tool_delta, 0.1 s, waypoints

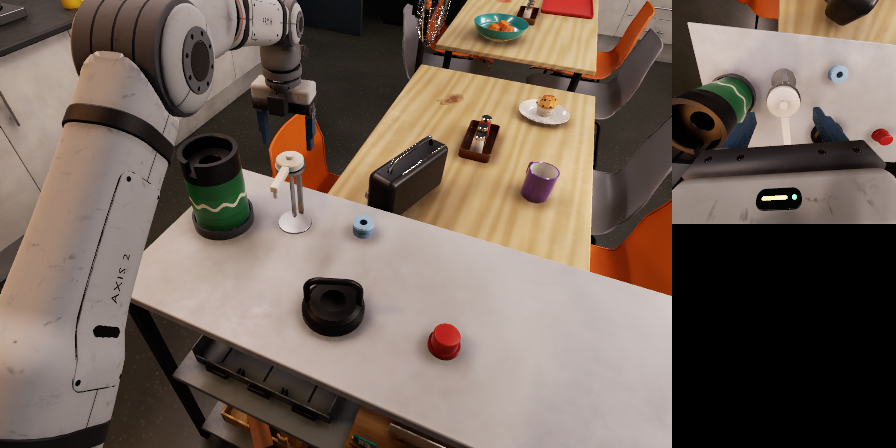R -95 473 729, 0 100 -1, 97 0 -24, 82. Camera 705, 0 70 72, 100 0 0

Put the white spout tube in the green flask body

R503500513
